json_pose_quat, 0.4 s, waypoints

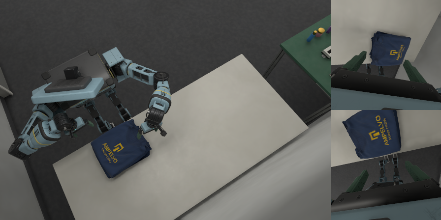R 357 -124 364, 1 14 -99, -1 -99 -14, 104. L 571 186 361, 0 -38 -93, 1 -93 38, 105. Base. Camera 953 156 1623, -33 14 -93, 52 86 -5
{"right": {"position": [0.357, -0.124, 0.364], "rotation": [0.070, -0.997, 0.006, -0.002], "gripper": 0.104}, "left": {"position": [0.571, 0.186, 0.361], "rotation": [0.191, 0.982, 0.004, -0.001], "gripper": 0.105}, "base": [0.000, 0.000, 0.000]}

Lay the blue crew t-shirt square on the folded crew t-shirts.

{"right": {"position": [0.354, -0.144, 0.373], "rotation": [0.076, -0.997, 0.006, 0.001], "gripper": 0.110}, "left": {"position": [0.571, 0.195, 0.368], "rotation": [0.192, 0.981, 0.004, 0.000], "gripper": 0.110}}
